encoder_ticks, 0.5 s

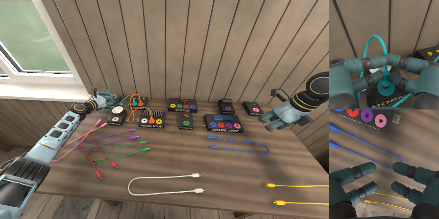R joints 51 68 -33 102 79 -102 94, 483 -378 147, 17 7 -98, 34 -94 0, 22, tips 19 -19 109, 19 20 109, -19 19 109, -19 -19 109. L joints 38 42 -28 58 108 -21 26, 731 390 73, 94 -25 -23, -27 -96 -3, 0, tips 18 7 106, 19 -4 102, -19 -8 113, -19 14 109. Torso joints 641. Base. Camera 135 6 528, 73 6 -68, 8 -100 0
2628,2823,1673,3206,2951,891,3122,22,19,-19,109,19,20,109,-19,19,109,-19,-19,109,2484,2524,1730,2710,3281,1811,2343,0,18,7,106,19,-4,102,-19,-8,113,-19,14,109,641,0,0,2048

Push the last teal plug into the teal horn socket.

2632,2819,1672,3202,2948,888,3121,23,19,-20,109,19,19,109,-19,19,109,-19,-19,109,2451,2513,1761,2712,3300,1810,2299,0,18,-5,95,19,8,92,-19,21,78,-19,-12,83,641,0,0,2048
